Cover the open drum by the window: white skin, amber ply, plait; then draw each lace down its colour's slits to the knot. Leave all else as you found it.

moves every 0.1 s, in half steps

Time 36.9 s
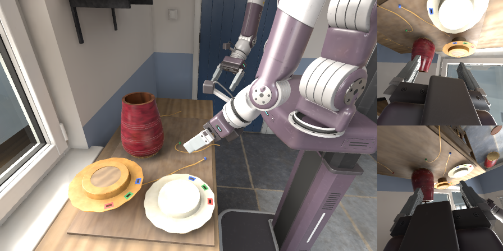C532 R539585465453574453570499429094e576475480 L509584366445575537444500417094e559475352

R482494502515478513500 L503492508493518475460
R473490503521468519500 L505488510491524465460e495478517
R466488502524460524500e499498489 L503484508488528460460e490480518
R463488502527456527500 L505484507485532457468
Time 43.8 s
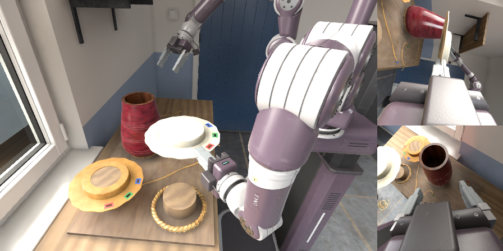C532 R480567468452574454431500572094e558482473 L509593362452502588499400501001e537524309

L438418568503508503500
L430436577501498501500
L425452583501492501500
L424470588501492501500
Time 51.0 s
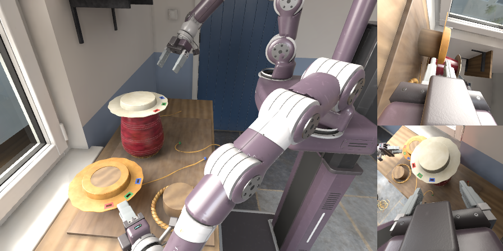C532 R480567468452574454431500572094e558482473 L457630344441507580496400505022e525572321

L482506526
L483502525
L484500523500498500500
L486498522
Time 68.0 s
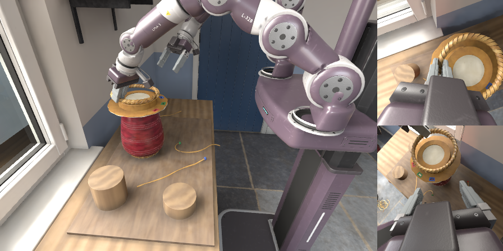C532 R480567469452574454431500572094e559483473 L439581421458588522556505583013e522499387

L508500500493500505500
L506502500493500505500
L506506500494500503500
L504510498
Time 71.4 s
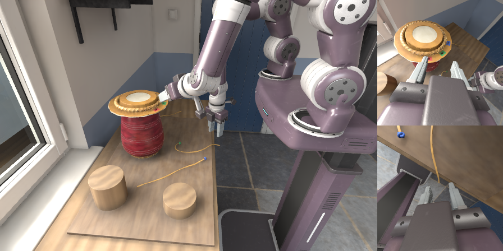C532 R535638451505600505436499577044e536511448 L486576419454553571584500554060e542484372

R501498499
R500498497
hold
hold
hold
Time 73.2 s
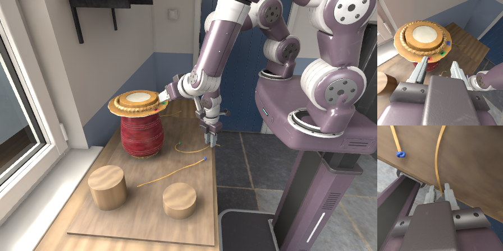C532 R529650445506600504435500576024e530523443 L486576419454553571584500554060e542484372

R501506501
R501506501
R503508500
R503508500
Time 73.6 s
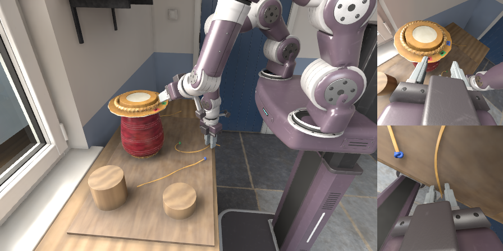C532 R529651445506600504435500576024e530525443 L486576419454553571584500554060e542483372

R500506500
R503498500
R500498500
hold
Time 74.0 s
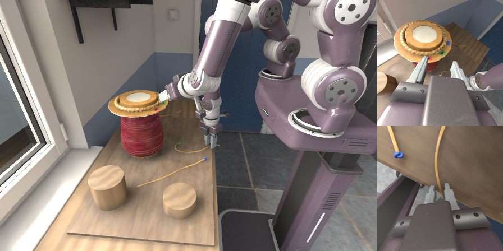C532 R530652445506600504435500576024e530525443 L486576419454553571584500554060e542484372

hold
R503498500
hold
R503500500500500500476
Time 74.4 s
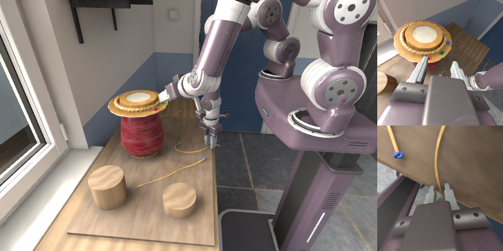C532 R530652445506600504435500576024e530525443 L486576419454553571584500554060e542483372

hold
R501498499500498500500
hold
hold
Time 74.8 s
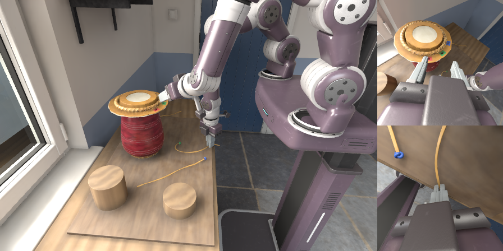C532 R529652445506600505434500576003e529525443 L486576419454553571584500554060e542484372

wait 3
R501500501
R503500503
hold
hold
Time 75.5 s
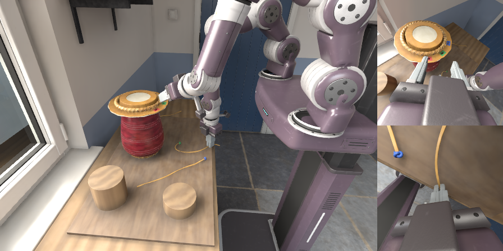C532 R530652445506600505434500575003e530525443 L486576419454553571584500554060e542484372

R501470499
R495440493503502503500
R480426471511510512500
R463424451520516523500
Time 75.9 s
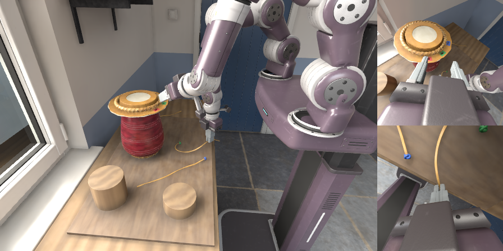C532 R527641442502600507437495578003e530515439 L486576419454553571584500554060e542484372

R449428449516516536500
R440434462507512549500
R438438485494506557500
R442440504485500556500
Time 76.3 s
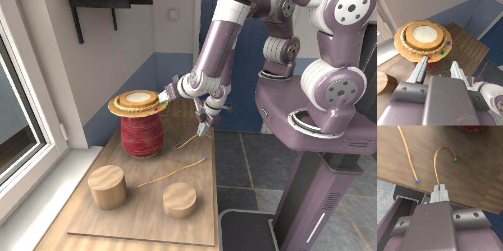C532 R515627434470594514450472582003e543504432 L486576418454553572584500554060e542483372

R447442511479496556500
R451442507475494555500
R456440492469492550500
R462438482463490544500e520500540
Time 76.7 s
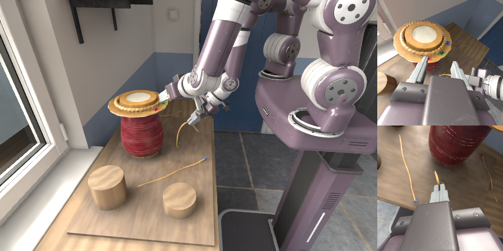C532 R503614435435576495459470586003e556503444 L486576419454553571584500554060e541484372

R472440472457486536500e500500535
R478440464450482528500e482502538 Le501500499
R486440474447480520500e480500549
R488434486444478511500e485496562
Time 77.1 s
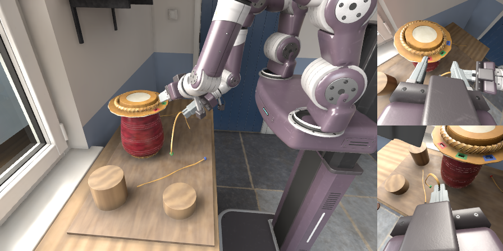C532 R498602430423556468455488588003e555502452 L486576419454553571584500554060e541484372

R490428508442478502500e486488576 Le500500500
R493424529443476494500
R494420546446476489500
R492418554447476484500
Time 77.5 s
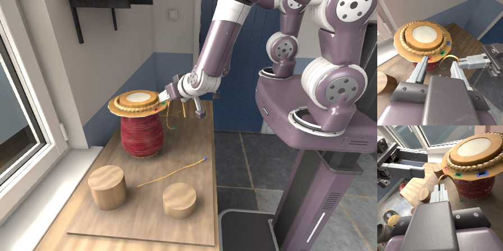C532 R496584434433533434440528575003e553498469 L486576419454553571584500554060e541484372

R492418557448474483500
R489420554454474488500
R476442532476480505500
R463468502501488525500
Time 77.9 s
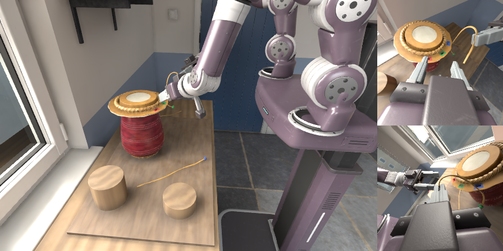C532 R493569445449515415431552551003e550498481 L486576419454553571584500554060e542484372

R458486481516496536500
R459498474523500537500
R462504471527502538500
R463504472527502538500
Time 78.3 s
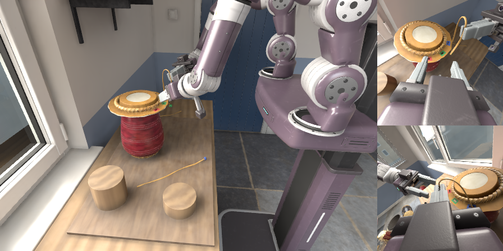C532 R484567440447514416419523554003e547500477 L486576419454553571584500554060e542483372

R469504478522502533500
R477502484518502525500
R487502491511502515500
hold
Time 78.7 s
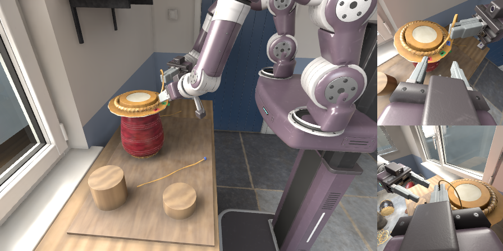C532 R479568436444514418417501556003e545501473 L486576419454553571584500554060e542483372

hold
hold
R500498500
hold
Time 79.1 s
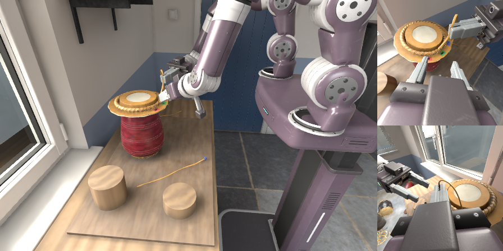C532 R479568436444514418417500556003e545501473 L486576419454553571584500554060e542483372

hold
hold
hold
hold
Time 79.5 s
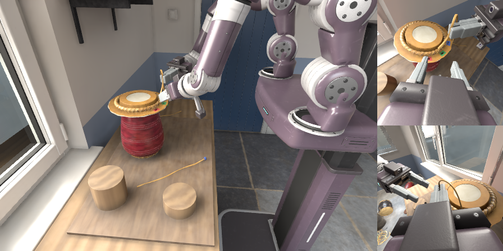C532 R479568436444514418417500556003e545501473 L486576419454553571584500554060e542483372

R501500499505500494500
R501502496511500488500
R500502494516500485500
R500502494516500485500
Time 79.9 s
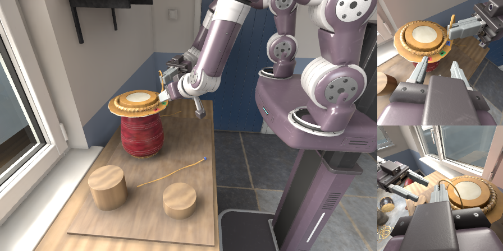C532 R478569436445523420418502557003e547498472 L486576419454553571584500554060e542483372

R498504496516500485500
R500504497516500485500
R500502497515498484500
R500502497515498484500
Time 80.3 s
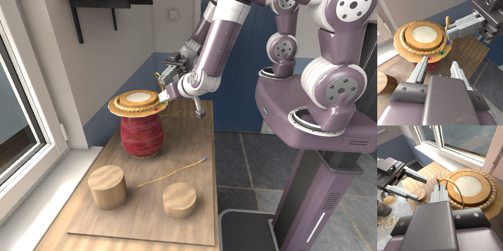C532 R478570435449539423418506557003e548493470 L486576419454553571584500554060e542483372

R501504496513500485500
R501502496512500489500
R501500499508500494500
hold
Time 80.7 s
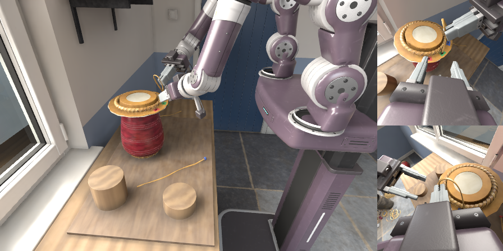C532 R477570435453549427419507558003e549490468 L486576419454553571584500554060e542483372

hold
hold
hold
R499506504 L505508510509492508480
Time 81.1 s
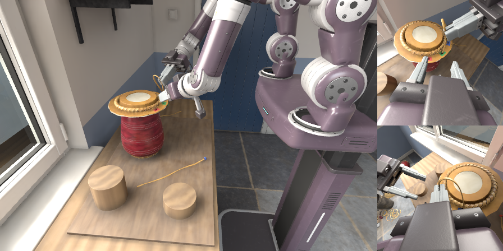C532 R477570435453550427419508558003e549490468 L486576419454553571584500554060e542483372

R496516510 L507520522519482517500
R498522509 L506534535525472526500
R501524501 L507548544530466532500
R504522498 L506566554529464537500
